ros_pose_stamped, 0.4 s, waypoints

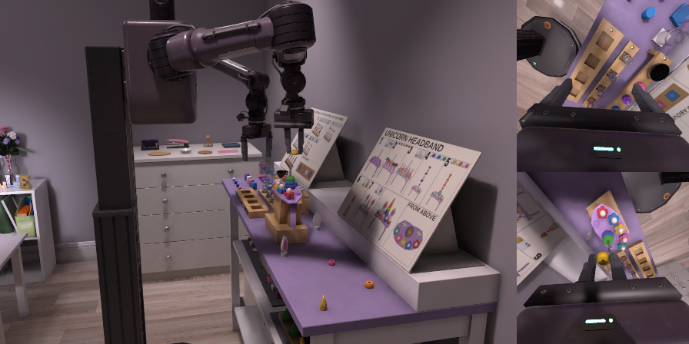R 424 -69 273, 8 15 -98, -89 45 0, 25. L 383 305 183, 0 0 -100, 87 50 0, 110. Base. Camera 57 -1337 514, 19 95 -23, 98 -20 -1
right_pose: {position: {x: 0.4245, y: -0.0689, z: 0.2733}, orientation: {x: -0.521, y: 0.849, z: 0.043, w: 0.075}}
right_gripper: {position: 0.0250}
left_pose: {position: {x: 0.3831, y: 0.3054, z: 0.1830}, orientation: {x: 0.499, y: 0.866, z: -0.002, w: 0.002}}
left_gripper: {position: 0.1100}
base: {forward: 0.0000, left: 0.0000, turn_left: 0.000}

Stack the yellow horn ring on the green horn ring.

right_pose: {position: {x: 0.4155, y: -0.0550, z: 0.2736}, orientation: {x: -0.557, y: 0.826, z: 0.051, w: 0.072}}
right_gripper: {position: 0.0000}
left_pose: {position: {x: 0.3833, y: 0.3053, z: 0.1827}, orientation: {x: 0.499, y: 0.866, z: -0.002, w: 0.002}}
base: {forward: 0.0000, left: 0.0001, turn_left: 0.000}
